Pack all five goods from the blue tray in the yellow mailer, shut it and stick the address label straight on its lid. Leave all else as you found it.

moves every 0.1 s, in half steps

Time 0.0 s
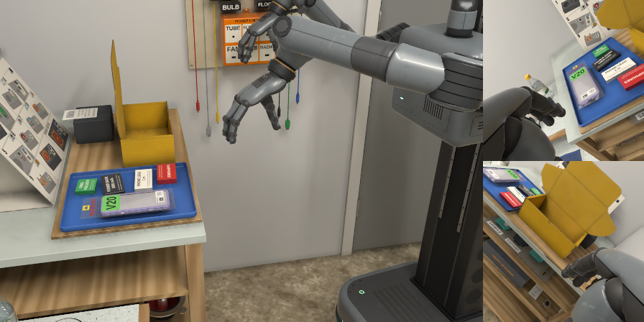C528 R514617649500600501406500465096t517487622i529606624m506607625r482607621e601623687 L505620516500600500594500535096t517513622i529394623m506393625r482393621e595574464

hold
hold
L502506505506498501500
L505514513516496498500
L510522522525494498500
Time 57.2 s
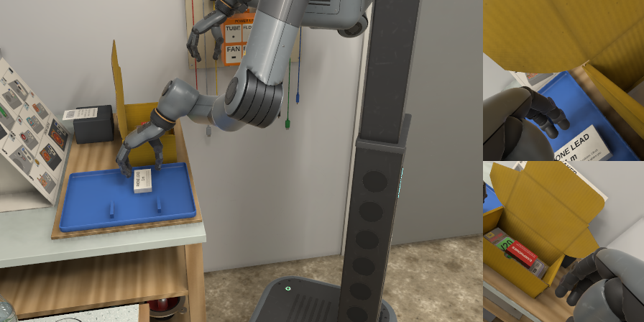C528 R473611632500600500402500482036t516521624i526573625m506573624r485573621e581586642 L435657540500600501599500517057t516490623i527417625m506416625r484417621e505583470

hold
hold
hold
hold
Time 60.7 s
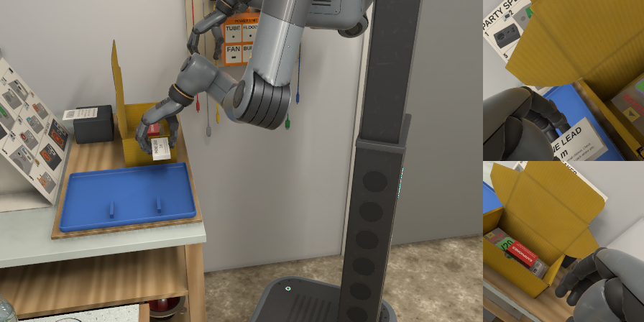C528 R473611632500600500402500482036t516521624i526573625m506573624r485573621e581586642 L447642549500600501598500518039t516481624i526425625m506425624r485425621e508585471

L497464594e468528580
L479478595498500499500e460524589
L471488594e459516591
L467496588e461506586
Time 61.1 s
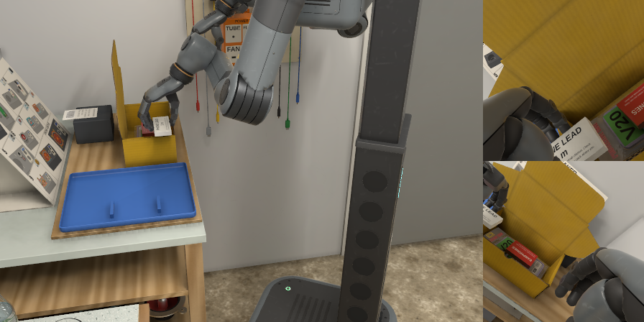C528 R473611632500600500402500482036t516521624i526573625m506573624r485573621e581586642 L444637569500600500598500519039t516481624i526425625m506425624r485425621e500590489

L465500581e465500581
L465504576502498501500e467496577
L464508574
L462510573
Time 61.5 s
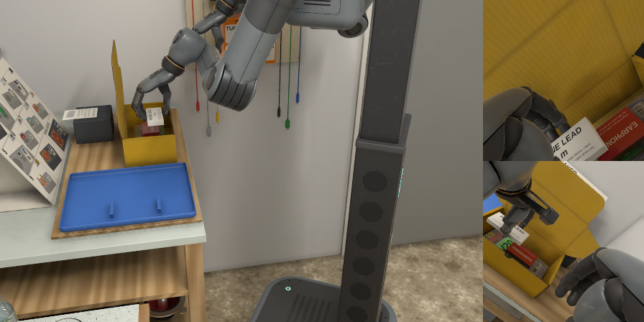C528 R473611632500600500402500482036t516521624i526573625m506573624r485573621e581586642 L436638587500600500598500520039t516481624i526425625m506425624r485425621e493589507

L462510573
L471506557
L486502527
hold
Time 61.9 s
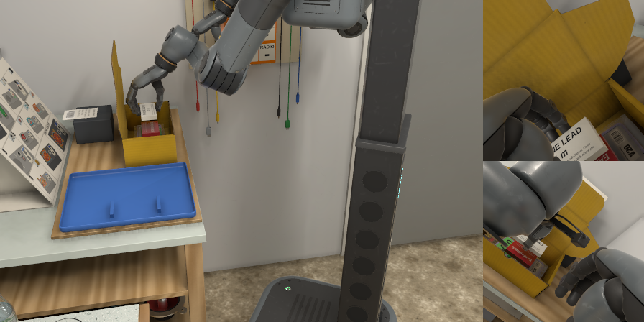C528 R473611633500600500402500482036t516521624i526573625m506573624r485573621e581586642 L430640598500600500598500520039t516481624i526425625m506425624r485425621e489586519

hold
hold
hold
L499528502
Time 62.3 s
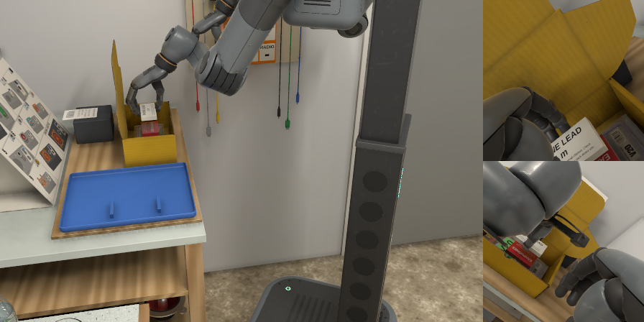C528 R473611632500600500402500482036t516521624i526573625m506573624r485573621e581586643 L430639598500600500598500520039t516481624i526425625m506425624r485425621e489586519

L501552503
L502546501
L501528498
L501520498
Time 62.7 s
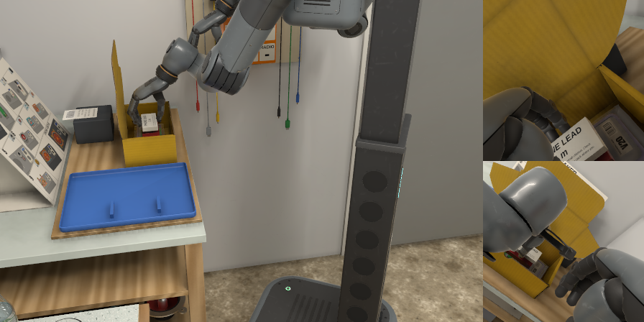C528 R473611632500600500402500482036t516521624i526573625m506573624r485573621e581586643 L430649598500600500598500520039t516481624i526425625m506425624r485425621e490586521

L501516498
L500510500
hold
hold
Lt500490498i500505499m500502499
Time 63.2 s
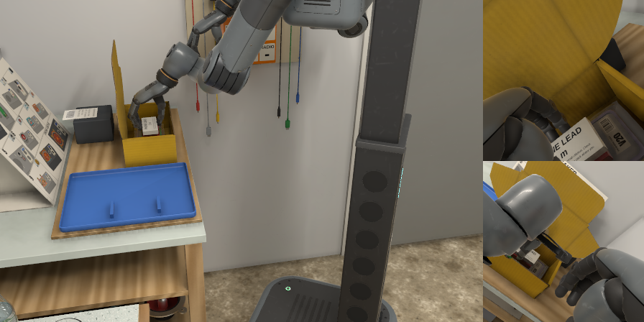C528 R473611632500600500402500482036t516521624i526573625m506573624r485573621e581586643 L430651598500600500598500520039t516481624i526425625m506425624r485425621e491586521

Lt500497500i500502500m500501500r500501500
Lt500501500i500499500m500499500r500499500
Lt500501500i500499500m500499500r500498500
Lt500501500i500498500m500498500r500498500
Lt500502500i500498500m500497500r500497500
Lt500504500i500496500m500496500r500496500
Li500498500m500498500
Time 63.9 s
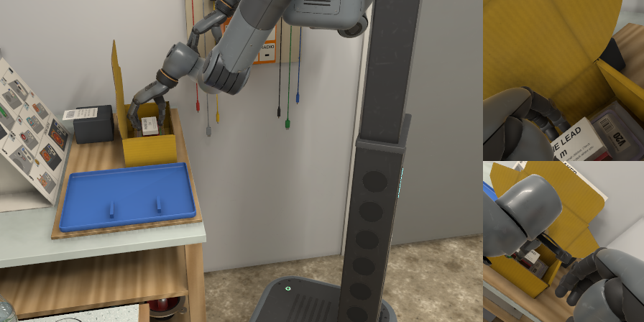C528 R473611632500600500402500482036t516521624i526573625m506573624r485573621e581586643 L430651598500600500598500520048t516485624i527421625m506420624r485421621e491586521

hold
Lt501501500
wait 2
L502458501t500497500i500503500m500502500r500503500e491496490
L504416500t500495500i500505500m500505500r500505500e489496480
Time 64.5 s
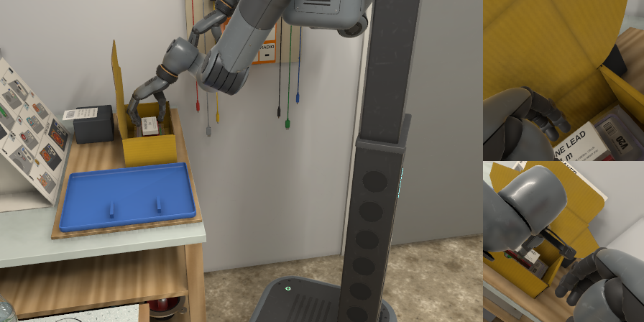C528 R473611632500600500402500482036t516521624i526573625m506573624r485573621e581586642 L430645599500600501598500519047t517485624i526422625m506421624r485421621e490586520

L513402495504500502500t500495500i500505500r500505500e489500474
L522406490506500502500t500496500i500504500m500505500r500504500e483496464
L524406489507500503500m500501500r500503500e482494466
L523404488507500503500t500493499i500504499m500501500e499502476
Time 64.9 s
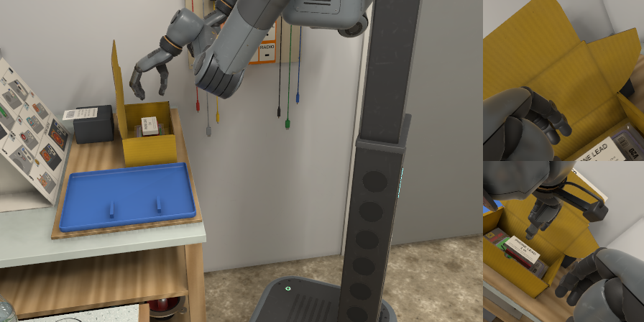C528 R473611632500600500402500482036t516521624i526573625m506573624r485573621e581586642 L435624597497600506598501519038t517481624i526427625m506426624r485426621e487585513

L515406485507500503500t500499500i500501500e506506485
L505404483507500503500t500495499i500503500m500502500
L492406479507500503500t500502500i500499500m500501500
L482408477506500502500
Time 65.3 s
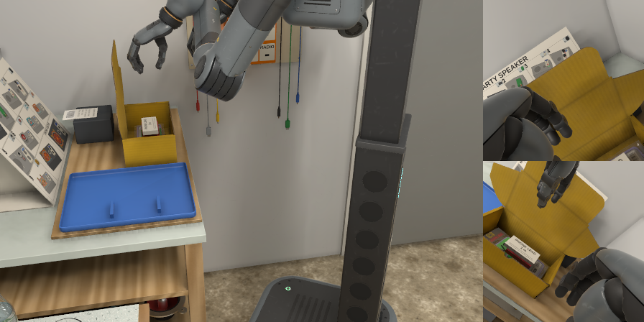C528 R473611632500600500402500482036t516521624i526573625m506573624r485573621e581586642 L435603593495599511598503519033t517478623i526429624m506427624r485427621e487586510

L472412475506500502500i500498500
L462418473507500505500e472482490
L452434469508500506500
L446452464511500505500
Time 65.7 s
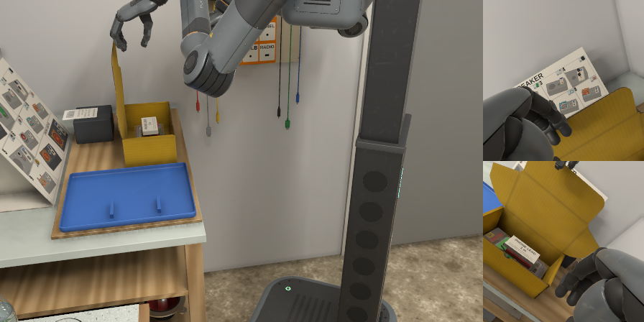C528 R473611632500600500402500482036t516521624i526573625m506573624r485573621e581586642 L427588587492598516598505520036t517479623i526427624m506427624r485427621e482583508

L438472462513500506500
L437488464512500507500
L460498476507500505500
L486500492
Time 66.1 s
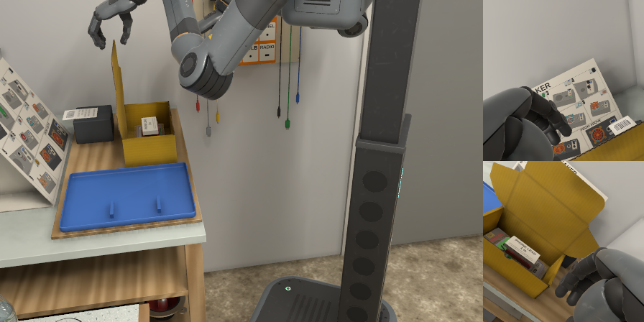C528 R473611632500600500402500482036t516521624i526573625m506573624r485573621e581586642 L415584580489596524598507520036t517479623i526427624m506427624r485427621e481582502

L500500500
hold
hold
hold
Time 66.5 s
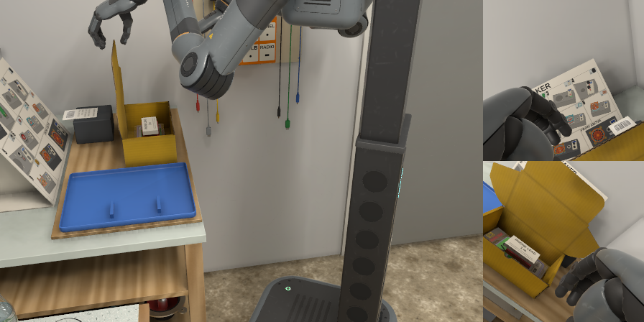C528 R473611632500600500402500482036t516521624i526573625m506573624r485573621e581586642 L415584581488596524598507520036t517479623i526427624m506427624r485427621e481582502

L499524497t500495500i500505500m500505500r501506500
L497548497501502503500t500489500i499510500m500511500r501511500
L497558497500502504500t500489500i499511500m500512500r501512500e517510475
L499558497499500506500t500490500m500507500r501506500e516508478
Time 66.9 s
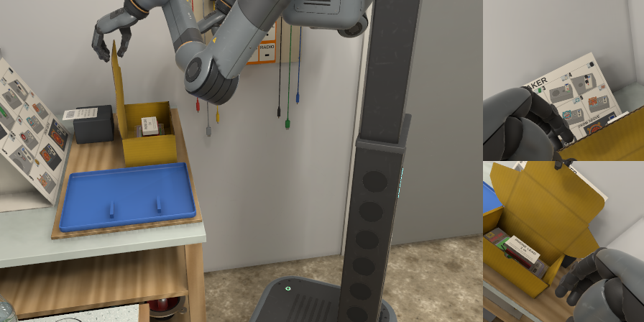C528 R473611632500600500402500482036t516521624i526573625m506573624r485573621e581586642 L415594580487596524598509519015t517469623i525437625m506438624r486438621e484583499

L501556498497500512500t500498500i500502500m500501500r500504500e519508480
L504554500497500518500t500501500i500502500m500502500e521510481
L508542501494500528500t500500501i500501500m500501500r500502500e522510479
L513528501492500538500t500496499i500503499e520508478
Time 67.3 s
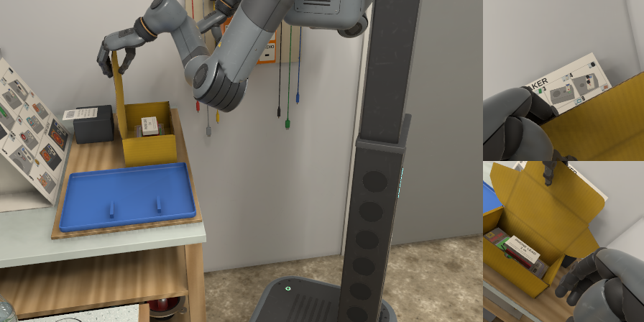C528 R473611632500600500402500482036t516521624i526573625m506573624r485573621e581586642 L415604580470593520595526519012t517468624i525440625m506440624r486441621e488585494

L518518503492500544500t500498500i500502500m500502500e517504481
L520512504492500544500t500497499i500501500m500501500e513502486
L520510504492500544500t501494498i500503499m500502499r500504500e509502489
L520510504491500546500t501489497i500506498m500502499e503502493
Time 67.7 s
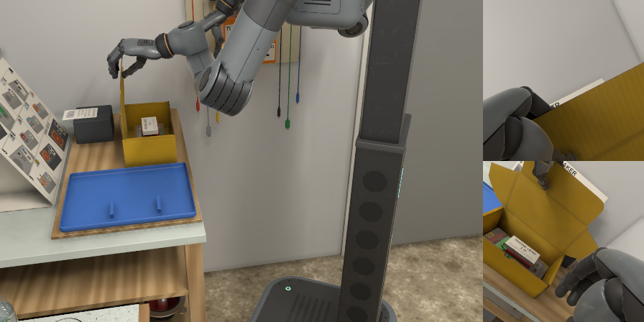C528 R473611632500600500402500482036t516521624i526573625m506573624r485573621e581586642 L419606581441579515580557516006t517464623i525442624m506442624r487443621e491586491

L520512504491500546500t501489497m500502499
L518512503491500546500m500502499r500503499
L516514503490500548500t501490496
L514514502492500549500t501490497
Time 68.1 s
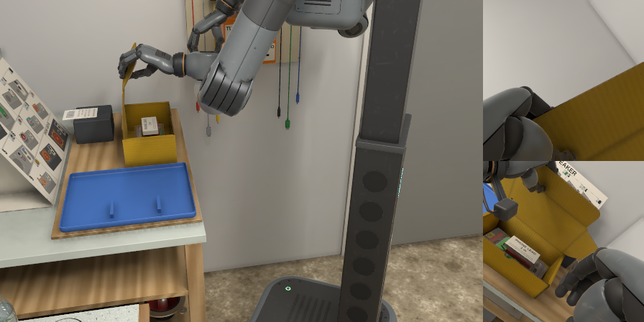C528 R473611632500600500402500482036t516521624i526573625m506573624r485573621e581586642 L423607582417555510556582511002t517462622i524444623m506444623r487446621e491586492

L512514503492500549500t501492497
L510514502492500544500
L504508500494500528500t501493498
L498504499i500502500
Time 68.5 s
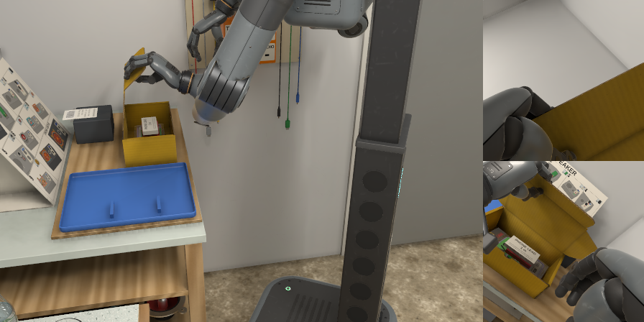C528 R473611632500600500402500482036t516521624i526573625m506573624r485573621e581586643 L425609582406533509533594506002t517462622i524444623m506444623r487446620e490587496

hold
Lt501494498
R492500499 Lt501496499i500501500
R455498498496500500500 Lt500499500
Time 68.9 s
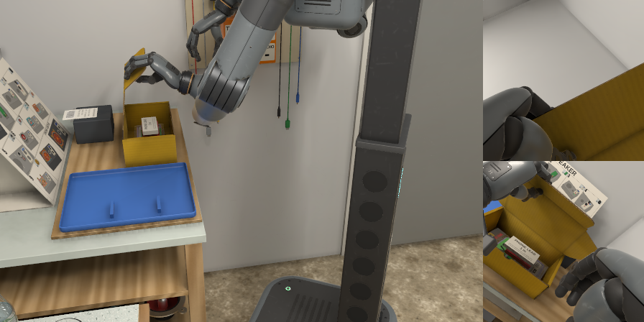C528 R471611632500600499402500482036t516521624i526573625m506573624r485573621e581586643 L425609582406533509533594506002t517462623i524443624m506444623r487446621e490587496

R414498498491502501500 L494498498501498498500t500501500i500499500m500499500r500499500
R395498496489502500500 L490488498504498480500t500501500m500498500r500498500
R393496496489502500500 L488478497508498460500t500501499i500498499m500497500r500497500e504496476
R395494496488502502500 L493472497510498452500t500501499i500498499m500497500r500497500
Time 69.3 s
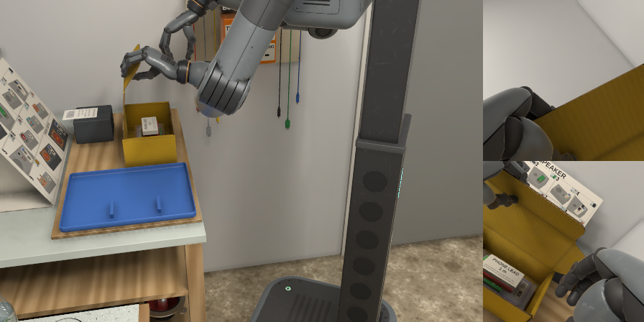C528 R452611631500600492401499483036t516521624i526573625m506573624r485573621e560588644 L423607582412547509548587509008t517466623i525441624m506442623r487445620e490586493

R398494495488502502500 L496466498510498452500t500505499i501494500m500494500r499493500
R399494496488502502500 L496458498510500452500t500512500i501486501m500488501r499485500
R401496497488504502500 L496454500510500450500t500512501i501487501m500488501
R406500497490504502500 L496448500510500450500t500509501i501493500m500492501r499490500e501504513
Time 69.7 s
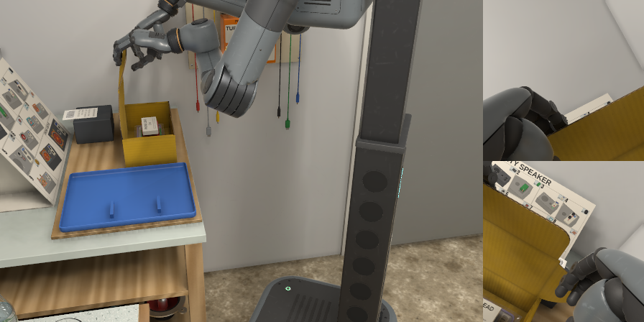C528 R427610630500598482401497485036t516521624i526573625m506573624r485573621e539584643 L423598582439578515579559516032t516477623i526428624m506429624r485430620e493587491

R411502495493502501500 L497448497509500454500i500498500e495502522
R415502494493502501500 L505454483507498459500e500502515
R423502493493502501500 L513468464506498466500e509504499
R452502495495502502500 L511506439506498470500e524506469
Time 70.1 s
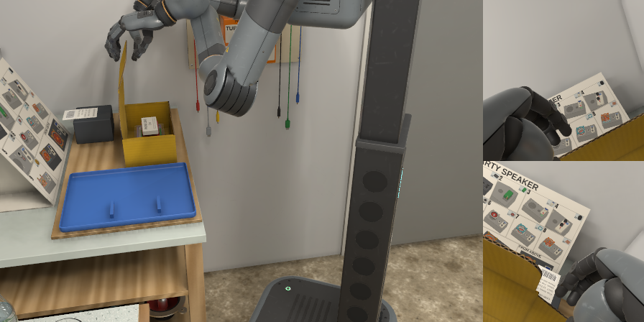C528 R410611628500597476401497486036t516521624i526573625m506573624r485573621e522576640 L425591577465591520593532519036t516479623i526427624m506428624r485427621e494588493

L500542418506496472500e536504446
L492558412505494474500e540498441
L488562416504494476500e538494447
L486562426504496476500e530494454
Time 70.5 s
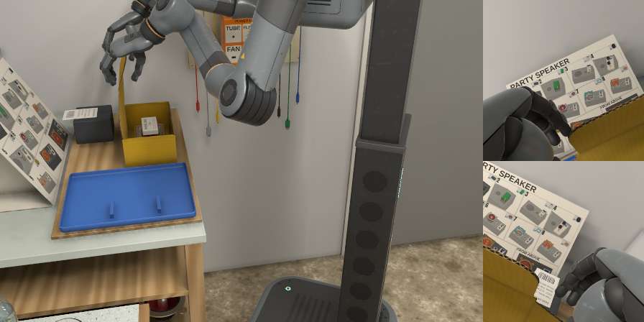C528 R409610628499597476401496487036t516521624i526573625m506573624r485573621e521575639 L424604558483596522597512523036t516479623i526427624m506428624r485427621e502588481

L486558437503498477500
L491536461501498487500
hold
hold
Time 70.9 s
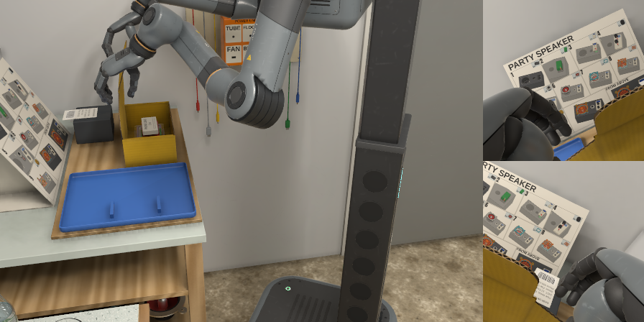C528 R409611628499597476401496487036t516521624i526573625m506573624r485573621e521576639 L423610551491597523597504524036t516479623i526427624m506428624r485427621e505587476

hold
hold
hold
R496520500501500498500t500506500i499493500m500495500r501494500 L496520498t500494500i500504500m500505500r500505500
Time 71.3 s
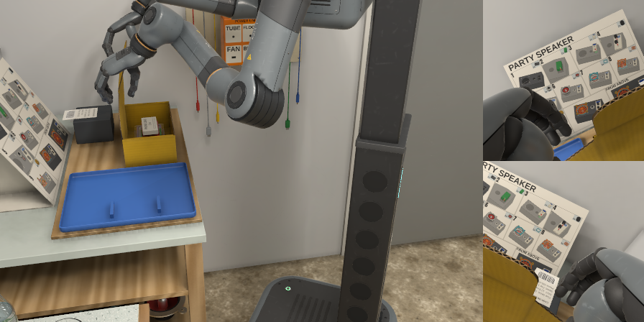C528 R409611628499597476401496487036t516521624i526573625m506573624r485573621e521576639 L423610552490597523597504524036t516479623i526427624m506428624r485427621e505587476

R494538499t500512500i499488500m500489501r501488500 L494540499501500498500t500488500i499510500m500510500r501510500
R494546499499500497500t500512500i499487500m500489501r501487500 L494548499499500497500t500488500i499511500m500511500r501511500
R495544502500502496500t500510500i499493500m500489500r501494500 L496544500502496496500t500490500i499511500m500510500r501510500
R501528503499518493500t500504499i500495499r500495500 L504528502506480496500t501498500i500501500m500501500r500505500
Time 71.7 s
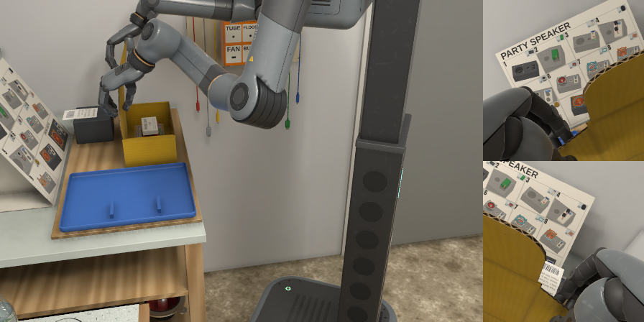C528 R408621628502597476401499489009t516534624i525560625m506560625r486561621e519575637 L422620551492597524596501527010t516466623i525440625m506440624r486440621e507588477

R510508502493536491500i500496499m500498499 L512508503509464493500t500501500i500501500m500501500r500501500e514516534
R517500501491546490500t501505498i499494498m500498499r501492499 L515500504512456492500t500501500r500502500e512518542
R519500502492546488500t501510497i499494498m500498498r500497499e518518488 L515500504512456492500t500495499i500504500m500502500e513518547
R515500500493546486500t501511497i499493498m500497499r500496499e514510497 L515500506513456490500t501490497i499506498m500503499r500501500e513516551
